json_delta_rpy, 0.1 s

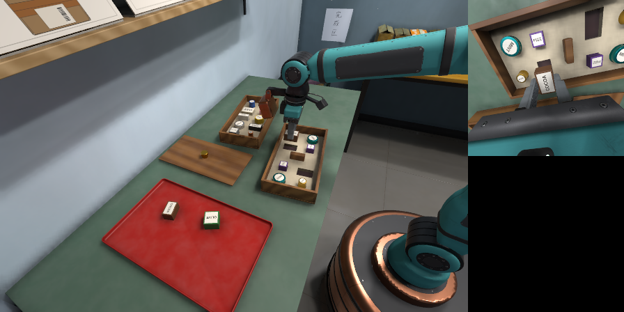R 544 -196 92, 0 0 -100, 18 98 0, 31. Base. Camera 574 490 584, 20 -72 -66, -98 -20 -7

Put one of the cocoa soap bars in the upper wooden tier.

{"arm": {"position": {"x": -0.2, "y": -0.1, "z": -10.0}, "grip": 0.00}}
